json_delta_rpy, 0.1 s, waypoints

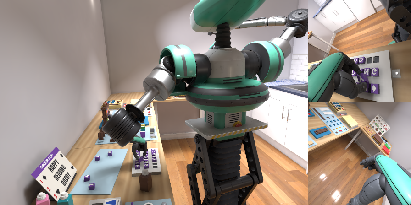R 413 -241 526, 0 0 -100, 100 0 0, 96, tips 15 -12 123, 21 106 124, 4 106 125, -13 107 122, -28 104 102. L 214 326 74, 1 0 -100, -27 96 0, 10, tips 15 -30 124, 15 -64 125, 6 -45 62, -10 -42 56, -22 -41 51. Base. Camera -696 509 606, 93 -28 -25, -30 -95 -5

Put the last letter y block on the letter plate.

{"right": {"position": {"x": 0.5, "y": -0.2, "z": -0.3}}, "left": {"position": {"x": -5.6, "y": -48.8, "z": -5.5}, "rotation": {"roll": -0.3, "pitch": 0.4, "yaw": -19.4}, "grip": 0.00, "thumb": {"thumb_x": 0.6, "thumb_y": -9.8, "thumb_z": -2.3}, "index": {"index_x": 1.5, "index_y": 8.8, "index_z": -2.1}, "middle": {"middle_x": 0.0, "middle_y": 0.5, "middle_z": 0.3}, "ring": {"ring_x": -0.2, "ring_y": -0.1, "ring_z": -0.2}, "little": {"little_x": 0.6, "little_y": 0.5, "little_z": 0.4}}, "base": {"forward": 0.1, "left": 0.0, "turn_left": 0.0}}
